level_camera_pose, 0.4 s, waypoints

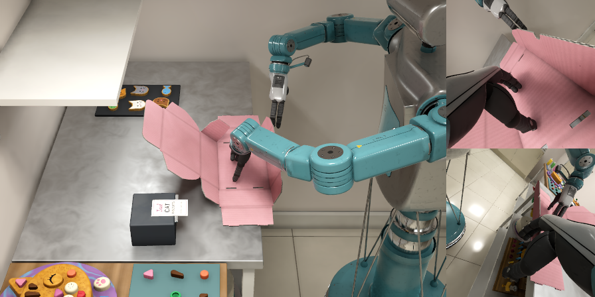R 182 1105 1632, 2 100 5, -23 5 -97, 76, tips 15 2 124, 22 92 125, 5 93 125. L 44 1118 1385, -19 98 2, -1 2 -100, 75, tips 11 -2 124, 19 -92 125, 4 -92 125. Base. Camera 2015, 0 60 80, 100 0 0
R545776658502600505477505403076t500500500i500500500m500500500 L511780596481598502499502400075t500500500i500500500m500500500 B500500500

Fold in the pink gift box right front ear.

R527773652501600504476505403076m499500500 L512783596482598500499500400074t504500500i502502501m500501500
